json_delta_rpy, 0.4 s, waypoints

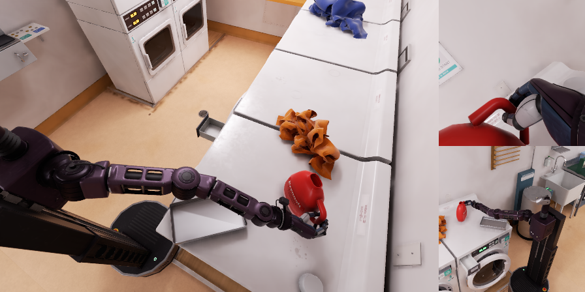R 350 -858 135, 80 -56 -23, -58 -82 0, 12, tips 13 27 104, 17 51 105, 3 53 105, -11 56 101, -23 48 92. Camera 65 -646 805, 48 27 -84, 47 -88 -2

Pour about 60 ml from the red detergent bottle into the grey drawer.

{"arm": {"position": {"x": -15.3, "y": 27.9, "z": -0.1}, "rotation": {"roll": 0.1, "pitch": 0.1, "yaw": -4.9}, "grip": 0.00, "thumb": {"thumb_x": 1.1, "thumb_y": 12.0, "thumb_z": -3.7}, "index": {"index_x": -0.4, "index_y": -7.7, "index_z": -2.6}, "middle": {"middle_x": 0.3, "middle_y": -5.1, "middle_z": -1.9}, "ring": {"ring_x": 0.2, "ring_y": -1.3, "ring_z": 0.1}, "little": {"little_x": 0.1, "little_y": 0.4, "little_z": 0.0}}}
